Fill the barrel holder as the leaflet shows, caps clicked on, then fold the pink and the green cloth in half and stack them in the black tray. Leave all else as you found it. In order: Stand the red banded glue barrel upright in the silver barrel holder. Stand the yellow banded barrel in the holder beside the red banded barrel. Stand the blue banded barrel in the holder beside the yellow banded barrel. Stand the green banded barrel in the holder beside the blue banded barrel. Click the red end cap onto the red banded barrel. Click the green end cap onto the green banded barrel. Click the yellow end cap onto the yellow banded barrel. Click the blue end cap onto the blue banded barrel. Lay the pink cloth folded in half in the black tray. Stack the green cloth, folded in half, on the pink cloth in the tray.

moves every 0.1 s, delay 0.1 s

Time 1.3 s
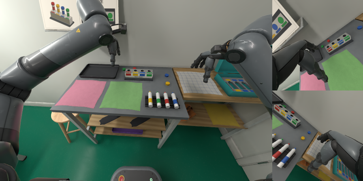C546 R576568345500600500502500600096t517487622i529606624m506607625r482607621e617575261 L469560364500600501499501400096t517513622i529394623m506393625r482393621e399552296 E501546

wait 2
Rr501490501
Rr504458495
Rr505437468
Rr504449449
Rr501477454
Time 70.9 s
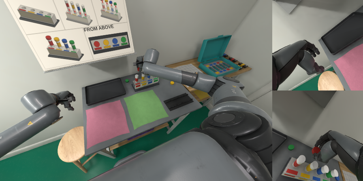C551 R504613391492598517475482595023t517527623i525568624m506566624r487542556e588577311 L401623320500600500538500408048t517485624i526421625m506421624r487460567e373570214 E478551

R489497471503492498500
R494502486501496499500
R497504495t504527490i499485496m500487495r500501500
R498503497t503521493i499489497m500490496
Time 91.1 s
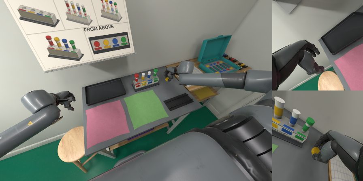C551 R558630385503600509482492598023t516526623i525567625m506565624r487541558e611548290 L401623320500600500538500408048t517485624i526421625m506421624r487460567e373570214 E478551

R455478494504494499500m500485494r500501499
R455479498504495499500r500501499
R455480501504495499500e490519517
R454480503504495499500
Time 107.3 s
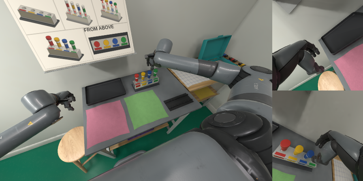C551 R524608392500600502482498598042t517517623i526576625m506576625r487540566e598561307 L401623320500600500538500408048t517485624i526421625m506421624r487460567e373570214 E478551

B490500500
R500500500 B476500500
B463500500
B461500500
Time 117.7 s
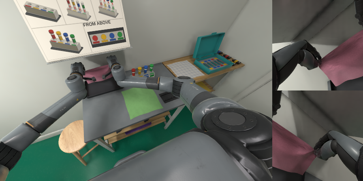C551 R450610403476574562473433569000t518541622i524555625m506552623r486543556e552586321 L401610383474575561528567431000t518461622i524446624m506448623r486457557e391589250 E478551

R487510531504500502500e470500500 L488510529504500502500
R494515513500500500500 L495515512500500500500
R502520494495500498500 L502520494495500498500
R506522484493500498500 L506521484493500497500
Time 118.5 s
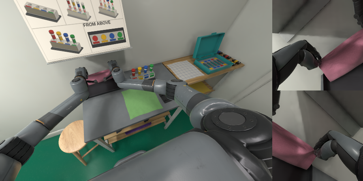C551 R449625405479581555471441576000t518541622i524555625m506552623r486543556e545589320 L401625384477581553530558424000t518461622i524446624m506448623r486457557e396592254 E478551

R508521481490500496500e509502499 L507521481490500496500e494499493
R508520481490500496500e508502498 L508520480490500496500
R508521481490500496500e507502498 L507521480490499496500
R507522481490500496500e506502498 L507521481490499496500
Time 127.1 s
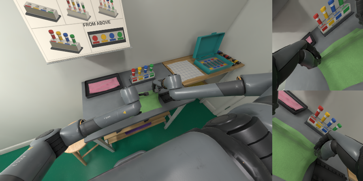C551 R533635357500600501467499594000t517540622i524556625m506556624r486543556e610546291 L484635338499600500535500406000t517457622i524443625m506449622r486457557e419601264 E478551

hold
hold
hold
R500500500
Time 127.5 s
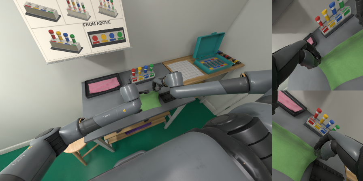C551 R533632357500600501467499594000t517540622i524556625m506556624r486543556e610543291 L484631338499600499535500406000t517457622i524443625m506449622r486457557e419600265 E478551

R499495500501500500500 L498495500501500501500
R495483501502500501500 L495483500502500501500
R490471501503500501500 L489472501503500501500
R483464501504500501500 L482465500504500502500
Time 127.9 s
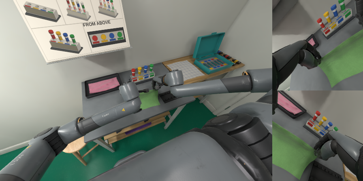C551 R531627357499600503467497594000t517540622i524556625m506556624r486543556e609541290 L483626338498600502535502406000t517457622i524443625m506449622r486457557e418599265 E478551

R473464501506500502500 L473465500506500502500e479489498
R462473501506500502500 L462473500507500502500
R453483501507499502500e491538525 L453483501507499503500
R449490502507499503500 L449491501506499503500
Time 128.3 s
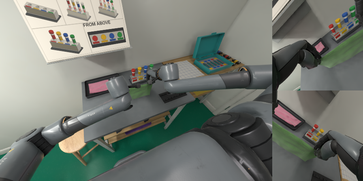C551 R518614358496599511467488594000t517540622i524556625m506556624r486543556e608542293 L469613339495599511535512407000t517457622i524443625m506449622r486457557e409596263 E478551

R447493502507499503500 L448493501506499503500
R448494501507499502500 L448494500507499503500e466491469
R448494501508499502500 L448495500507499503500e468489467
R448494503508499503500 L448495502508499503500e472489466
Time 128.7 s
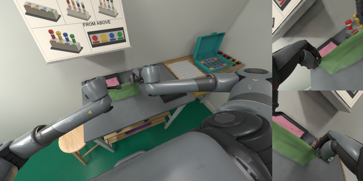C551 R495610359492597521466478591000t517540622i524556625m506556624r486543556e598563306 L446610339490597521535523409000t517457622i524443625m506449622r486457557e394593251 E478551

R449495507509499504500 L449495507509500503500
R451496514512499505500 L451496514511500504500
R455497521514499505500e461519515 L455498521513499505500
R461499529514499505500e466514511 L462499530514500506500
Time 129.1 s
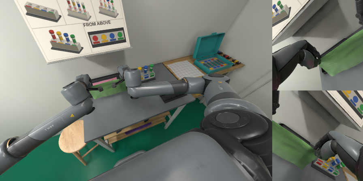C551 R473608364487592536467462586000t517540622i524556625m506556624r486543556e580577316 L425608344485593535534538414000t517457622i524443625m506449622r486457557e384589237 E478551

R468501536514500506500e471512507 L468501536514500506500
R474503539512500506500e475509505 L474502539512500505500
R479503540510499504500e478505505 L480503539510500503500
R483504540508499503500e479503505 L484503539508500503500
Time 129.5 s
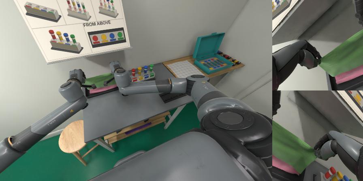C551 R459608380480583552470444578000t517540622i524556625m506556624r486543556e566582320 L411608360478583551530556423000t517457622i524443625m506449622r486457557e384589237 E478551

R485504540507500503500e479503504 L485503540507500503500
R486504541507500503500e477503503 L486503540507500502500
R486503542507499503500e475502503 L486504540507500502500
R486504541506499503500e473501503 L486504541507501502500
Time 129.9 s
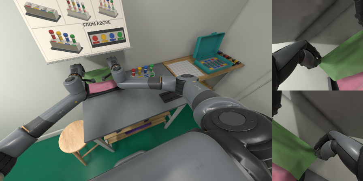C551 R451609398478576561472435571000t517540622i524556625m506556624r486543556e556584322 L403609377474577559528564429000t517457622i524443625m506449622r486457557e389590246 E478551

R487505538505500503500e472500502 L488505537506501502500
R491509530503500502500 L491508528504500501500
R496513518 L496513516501500500500
R503518501497500499500 L503517500497500498500
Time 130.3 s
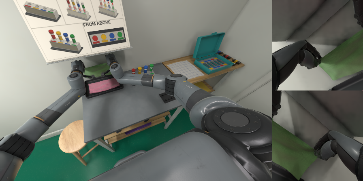C551 R446612412475572565474430567000t517540622i524556625m506556624r486543556e544584323 L397612391473572564526569433000t517457622i524443625m506449622r486457557e397591256 E478551

R507521489493500498500 L507519488494500497500
R508521484492500497500 L508520483492500497500e494501492
R508520483492500497500 L507520483492500497500e493500492
R508521482491500496500 L507521482491500497500
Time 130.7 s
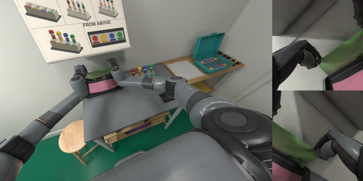C551 R448621407478578558472438573000t517540622i524556625m506556624r486543556e544586322 L400621387476579557529562427000t517457622i524443625m506449622r486457557e397592255 E478551

R508521482490500496500 L508521481491500496500
R508520481490500496500e510500499 L507519481491499496500
R508519480491500496500e509500500 L508520481490499496500
R508520480491500496500e508501499 L508520481490500497500
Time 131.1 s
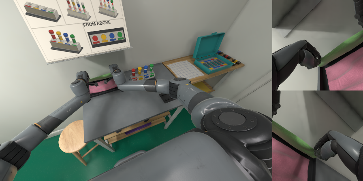C551 R451631399482587546468450581000t517540622i524556625m506556624r486543556e549587321 L403630378481587546532550419000t517457622i524443625m506449622r486457557e394593251 E478551

R509521481490500496500e508502498 L508520481490500497500
R508520481490501497500e506502498 L508520481490500496500
R507519482491500497500 L507520481491500496500
R507518483492500496500 L506518482492500497500
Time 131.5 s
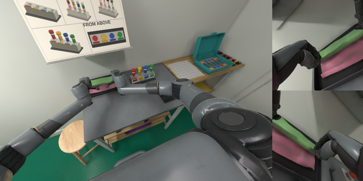C551 R455640390487593533467464587000t517540622i524556625m506556624r486543556e552588320 L407640369486594532535535413000t517457622i524443625m506449622r486457557e393593248 E478551

R506514487493500497500 L505513486493500497500
R503507493 L503506494
L501502499
L500500500
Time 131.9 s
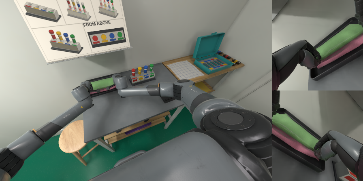C551 R457645385490596526465472590000t517540622i524556625m506556623r486543556e554589319 L409644365489596525536528411000t517457622i524443625m506449622r486457557e392594246 E478551

hold
hold
R500499499t501506498i500495498m500497499r500500501 L500499499t501494498i500506498m500500499
R500498499t500498500i500502499m500503500r500499505 L500498499t500503500i500499499m500493501r500502504
R501498499t500489502i501510500m500510501r500498508 L500498499t500514501i501492500m500486502r500502507
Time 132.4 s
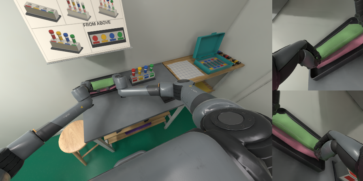C551 R457645385490596526465472590000t517540622i524556625m506556624r486543556e554589319 L409644364489596525536528411000t517457622i524443625m506449622r486457557e392594246 E478551

R501498499t499486502i501512500m500511501r500500507 L501498499t500517502i501489500m500486502r500500507
R500498498m500509501r500499505 L501498499m500490501r500500506
R500498498t500494500r500499504 L500498498r500501504
Rr500499502 L500498498
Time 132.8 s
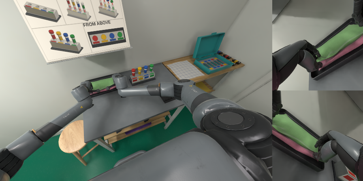C551 R457644384490596526465472590022t517528624i525567625m506567625r487541564e554589319 L409643364489596525536528411022t517472624i525433624m506434624r487458565e391594245 E478551

R501496498 L501496498
R503486494t500499500 L503486494
R506475488t500497500i500502500m500502500 L505475487t500502500i500498500m500498500e488490493
R511466478t500492500i501508500m500508500e521487503 L508467477t500508500i501493500m500492500e483486486
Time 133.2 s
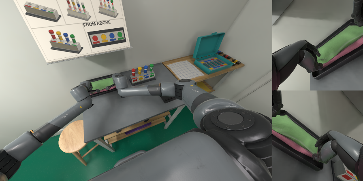C551 R458641383490596526465472590026t517526623i525568625m506568625r487540567e556588319 L409641362489596525536528411026t517474624i525432625m506432624r487460567e390593244 E478551

R517463470t500491500i501509500m500508500e526485501 L509464467t500509500i501492500m500491500
R522469463e530488497 L509469458
R526476459e531492493 L509475453
R527480458e531493490 L509480451
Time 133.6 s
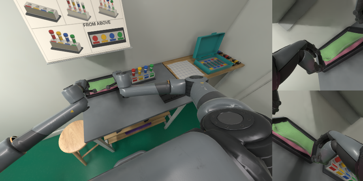C551 R464627371489596527465471589042t517518623i526577625m506576625r487540566e567583320 L413626349489596526536528411042t517482624i526424625m506424624r487460567e383587235 E478551

R526481459e529491490 L509481452
R522485465499501500500 L508485460
R517489474 L506489470
R509495487 L503494485
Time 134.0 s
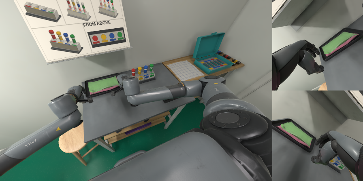C551 R475619354489596527466471589044t517517623i526577625m506577625r487540566e579580316 L417618329489596526535528411044t517483624i526423625m506423624r487460567e377582222 E478551

L500499496
hold
hold
L500502505498500500500t500502500i500498500m500498500
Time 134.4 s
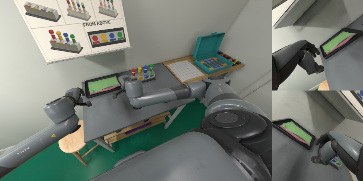C551 R477617350490596526466472590044t517517623i526577625m506577625r487540566e582579314 L418617325489596525536528411044t517483624i526423625m506423624r487460567e377581218 E478551

L499505510497500499500t500508500i501492500m500492500
L497509517496500498500t500513500i501487500m500487500
L495512521494500497500t500517500i502484500m500484500
R500500500 L495514524493500497500t500516500i502483500m500483500
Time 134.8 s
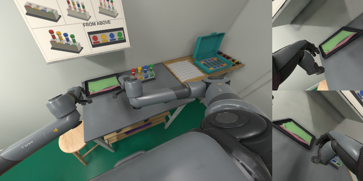C551 R477617350490596526466472590044t517517623i526577625m506577625r487540566e582579315 L417619329490597521536524410058t517490624i527416625m506416624r487460567e377582223 E478551

L495515525493500497500t500517498i501487500m500483500
L495515526493500497500
L495514526493500497500i501495499
L495514525494500498500e508499525
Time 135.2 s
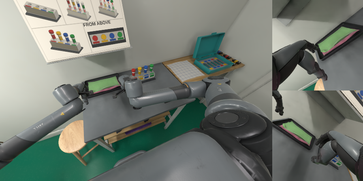C551 R477617350490596526466472590044t517517623i526577625m506577625r487540566e582579314 L415626340495599510537511408096t516510623i529397625m506395625r487460567e380584233 E478551

L495514524495500498500
L495513521496500498500
L496512518497500499500
L497510516
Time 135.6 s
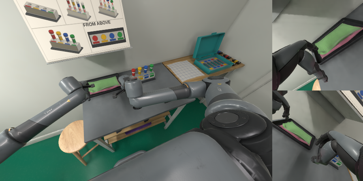C551 R477617350490596526466472590044t517517623i526577625m506577625r487540566e582579314 L413632350498600501537502407096t516512622i529396624m506393625r487460567e384585243 E478551

L497510515499499500500
L496510515
L497510514
L498507510
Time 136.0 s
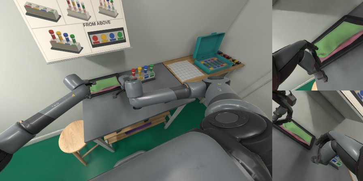C551 R477617350490596526466472590044t517517623i526577625m506577625r487540566e582579314 L411637357499600499538499407096t516512622i529396624m506393625r487460567e388586249 E478551

L499504507
L499503504
L499502503
hold
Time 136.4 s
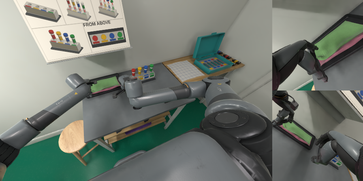C551 R477617350490596526466472590044t517517623i526577625m506577625r487540566e582579314 L410639361499600499538500407096t516512622i529396624m506393625r487460567e390586252 E478551

hold
L500500500
hold
L500502500
L500509501
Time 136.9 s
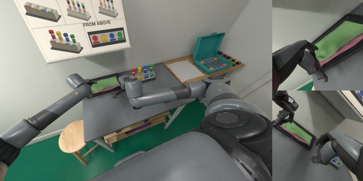C551 R477617350490596526466472590044t517517623i526577625m506577625r487540566e582579314 L410640361499600499538500407096t516512622i529396624m506393625r487460567e391586252 E478551

L499516502500500501500
L499517503
L499515502
L500510499
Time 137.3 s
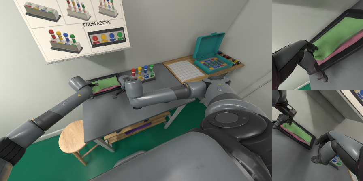C551 R477617350490596526466472590044t517517623i526577625m506577625r487540566e582579314 L410646362498600499538500407096t516512622i529396624m506393625r487460567e392588253 E478551

L501505497
L501502495
L502502494499500500500
hold
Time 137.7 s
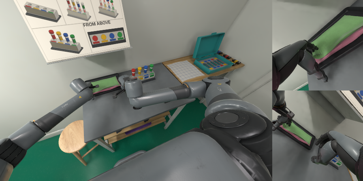C551 R477617350490596526466472590044t517517623i526577625m506577625r487540566e582579314 L410648361497600500538501407096t516512622i529396624m506392624r487460567e393590252 E478551

Lm500502501
hold
Lm500503501
L500501499e498496501
L500495499m500504501
